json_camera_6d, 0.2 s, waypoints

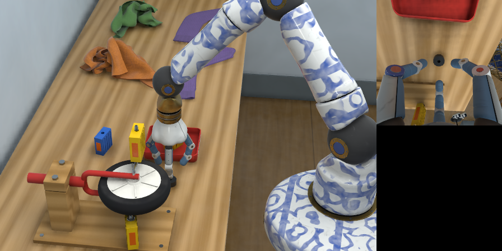R -46 101 1611, 0 81 59, 85 31 -43, 55, tips 0 -36 147, 31 18 147, -31 18 146. Base. Camera 1091, 0 -81 -58
{"arm": {"position": [-0.046, 0.101, 1.611], "rotation": [0.533, -0.501, 0.682, 0.846, 0.313, -0.431], "gripper": 0.055, "thumb": [0.000, -0.036, 0.147], "index": [0.031, 0.018, 0.147], "middle": [-0.031, 0.018, 0.146]}, "base": [0.000, 0.000, 0.000]}

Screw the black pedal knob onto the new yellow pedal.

{"arm": {"position": [-0.046, 0.102, 1.611], "rotation": [0.534, -0.501, 0.681, 0.846, 0.317, -0.429], "gripper": 0.056, "thumb": [0.000, -0.037, 0.147], "index": [0.031, 0.018, 0.147], "middle": [-0.032, 0.018, 0.146]}, "base": [0.000, 0.000, 0.000]}
